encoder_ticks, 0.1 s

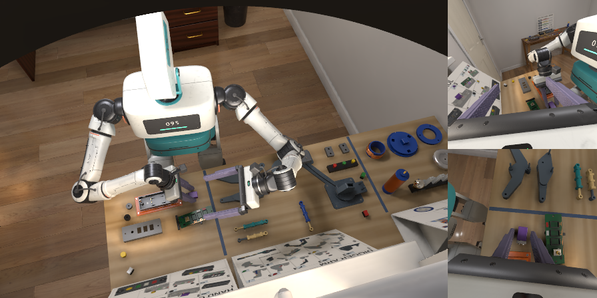R joints 61 24 -63 124 -105 90 -3, 325 30 783, -2 42 -91, 100 5 0, 44. L joints 61 40 -23 96 -61 89 -42, 448 97 1031, -7 -92 -39, -99 10 -6, 128. Torso joints 204. Base. Camera 877 108 2062, -50 5 -86, 13 99 -2
2739,2324,1333,3454,857,3077,2008,44,2741,2498,1782,3137,1353,3061,1568,128,204,0,0,2048

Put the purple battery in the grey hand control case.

2739,2324,1333,3454,858,3077,2008,4,2741,2498,1782,3137,1353,3061,1568,128,204,0,0,2048
